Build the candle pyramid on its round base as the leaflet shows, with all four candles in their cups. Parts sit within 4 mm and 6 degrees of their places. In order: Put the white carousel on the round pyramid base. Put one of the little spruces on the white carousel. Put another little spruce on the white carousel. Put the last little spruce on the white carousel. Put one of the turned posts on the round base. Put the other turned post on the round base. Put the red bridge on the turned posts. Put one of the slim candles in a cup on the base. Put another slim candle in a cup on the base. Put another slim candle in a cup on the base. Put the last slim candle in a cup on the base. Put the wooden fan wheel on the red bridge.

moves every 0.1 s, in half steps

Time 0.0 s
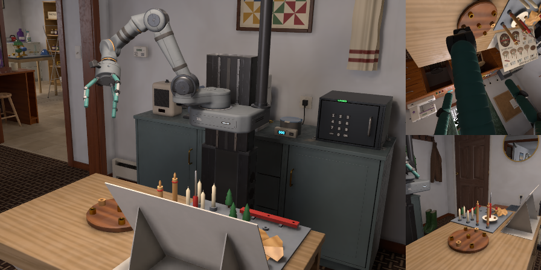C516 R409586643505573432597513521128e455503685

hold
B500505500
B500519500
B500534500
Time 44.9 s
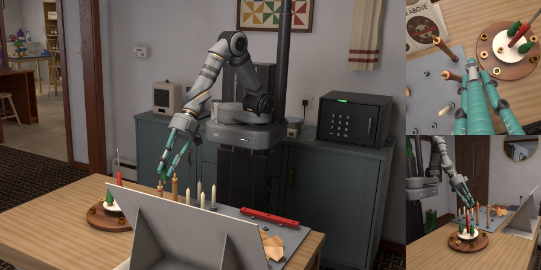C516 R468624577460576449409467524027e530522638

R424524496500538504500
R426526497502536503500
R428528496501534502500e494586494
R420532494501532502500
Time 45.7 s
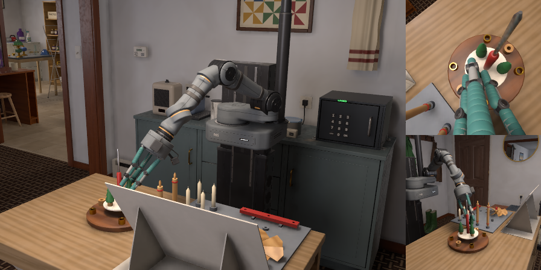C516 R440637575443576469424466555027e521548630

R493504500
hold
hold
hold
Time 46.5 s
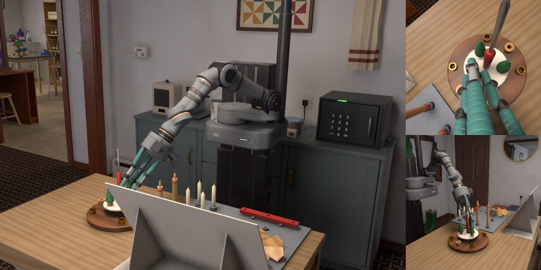C516 R441638576443574465424468557027e521550632

R500514500
R499518498500498500500
R500516500500494500500
R501510502500490500500
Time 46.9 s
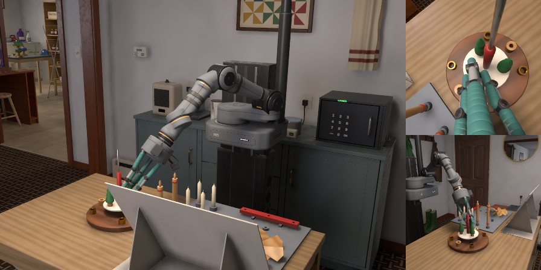C516 R441641576444574464423468555027e521552632

R501508506500482500500
R501504509500474500500
R502502511499470498500
R502502511499470498500
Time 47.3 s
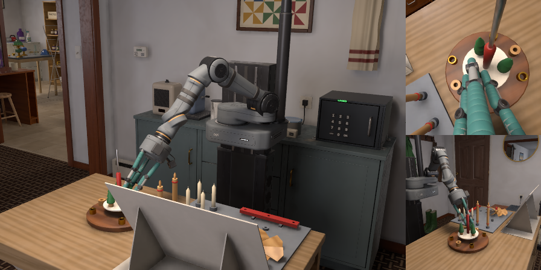C516 R441642578451574454414468540027e513545632

R502502508500474500500
R503502505500480500500
R502502503502488499500
hold
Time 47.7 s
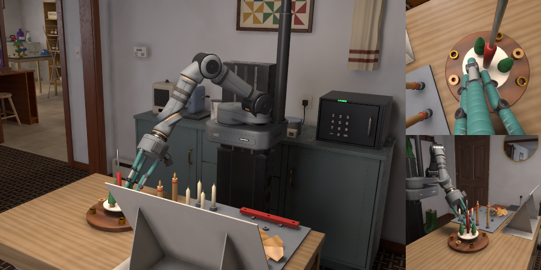C516 R441643579457575449410468529027e507542633

hold
hold
hold
hold
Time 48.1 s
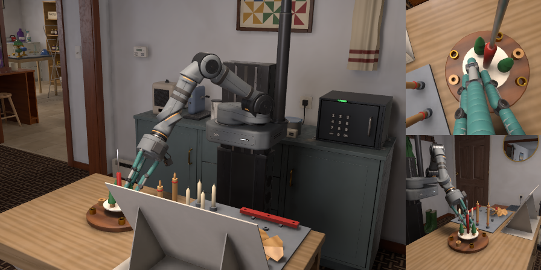C516 R441643579457575449410468529027e506542633

R500500500500500500513
hold
hold
hold
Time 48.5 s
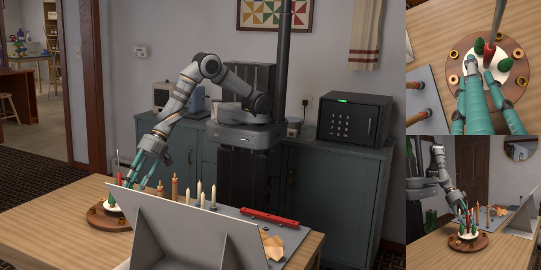C516 R441643579457575449410468529040e506542633

R501498502
R508488509
R516472519
R525460527499500498500
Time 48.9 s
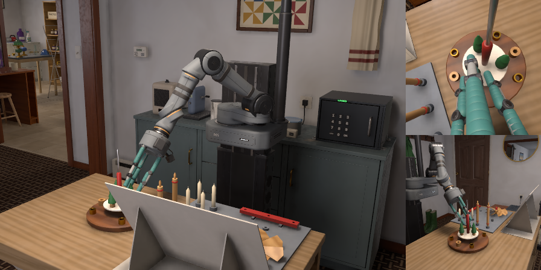C516 R443640581457575449410468529040e508539635

R530456531499500498516
R543454530494496494500
R562450526487492487500
R575454521484490481500
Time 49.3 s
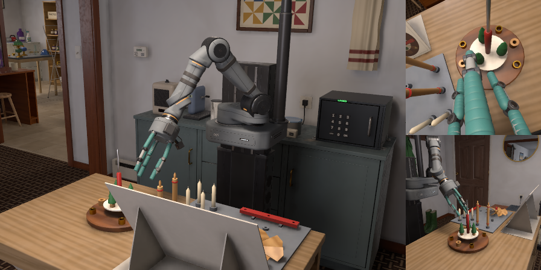C516 R454628588463573443407475528056e514528641

R583462511483488480500
R589474496483486480500
R591486485483486480500
R582500474485488479500
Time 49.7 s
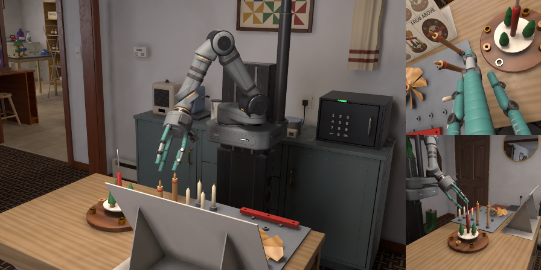C516 R473623587478570432403491522056e519522646

R569512464487490482500
R547522461490492487500
R526524466
R511516479496498498500
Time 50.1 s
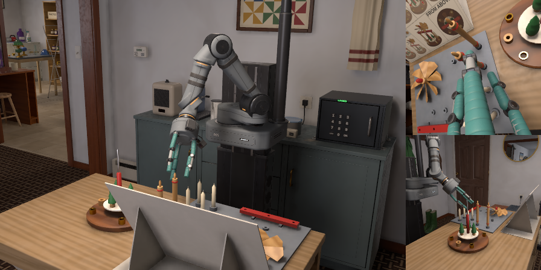C516 R481627580486567427402499518056e517525643

hold
hold
hold
hold
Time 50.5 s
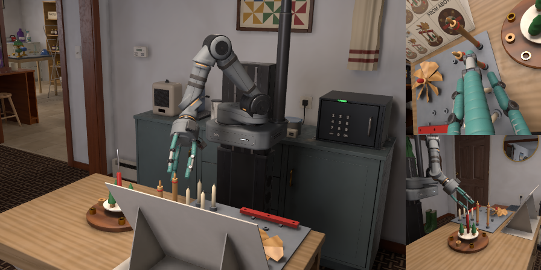C516 R482628579487566426402500517056e516526642

R496512486502500499500e497514490
R493528472e487526478
R492540458e481534467
R490544452e480540463
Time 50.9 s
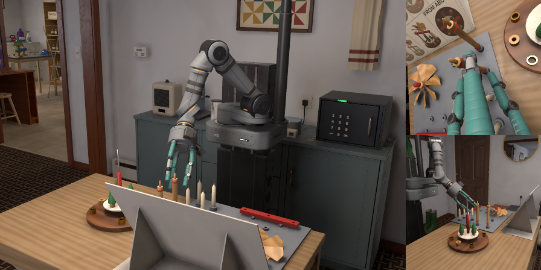C516 R480633573487567427401500517056e514530638

R493540457e484536465
R495532464e490530471
R495526473e495528480
R497520479e498520485
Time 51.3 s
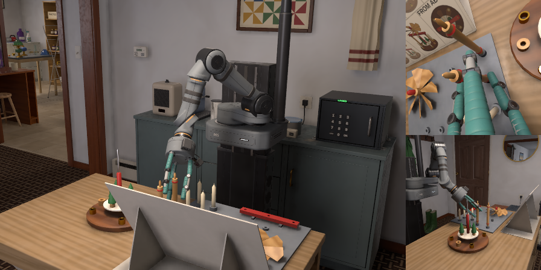C516 R479641565488567427401500517056e511538632

R498510489e497512490
hold
hold
R498500501500500500460
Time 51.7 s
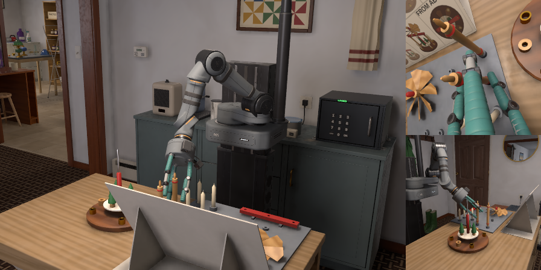C516 R479642564487567427402500517056e510539630

R500500500500500500460
R500500500500500500460
R500500500500500500461
hold
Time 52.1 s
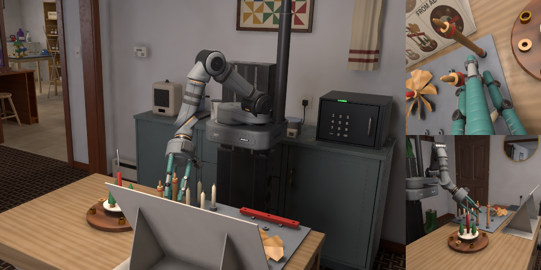C516 R479642564487567427402500517033e510539630

hold
hold
hold
hold
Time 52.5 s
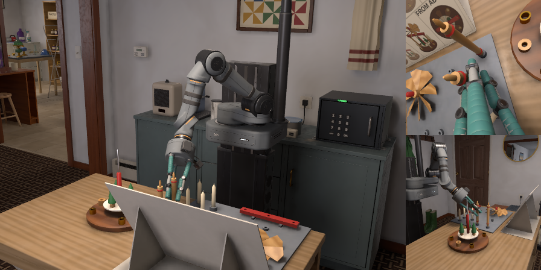C516 R479642564487567427402500517025e510539630

hold
hold
hold
R500480500
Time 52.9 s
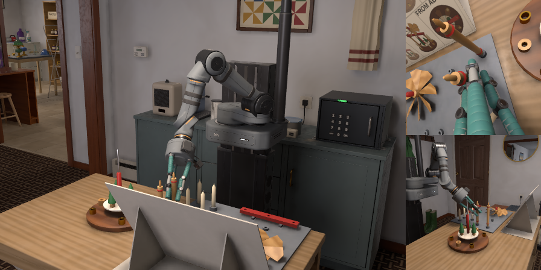C516 R479641564487567427402500517024e510539630

R497458499
R487440501500506500500
R473434502500512500500
R451438503501518502500
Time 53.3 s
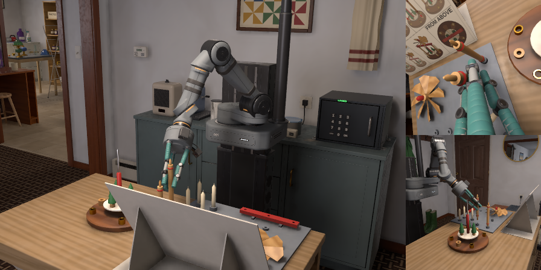C516 R474628564482567428403500524024e515530633

R433448505501522502500
R420468506500524500500
R414488507500524500500
R420510506501524502500
